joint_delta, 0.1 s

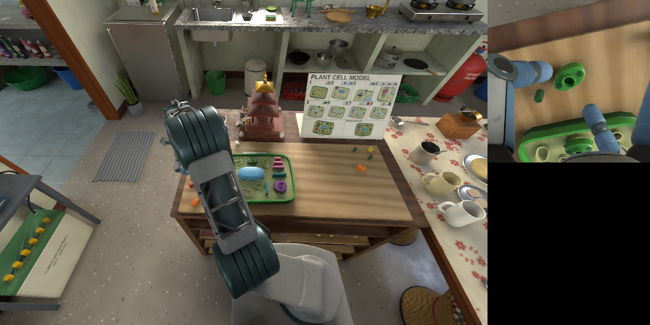R joints -75 47 36 92 0 52 87, 486 361 74, 0 0 -100, 51 -86 0, 56, tips 0 -37 158, 124 0 138, 0 38 157, -124 0 138. Torso joints 537. Base. Camera 14 163 741, 60 0 -80, 0 -100 0

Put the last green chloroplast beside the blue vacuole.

R502499523506500471499490t500506500i499500501m500496500r500500500 B500500500
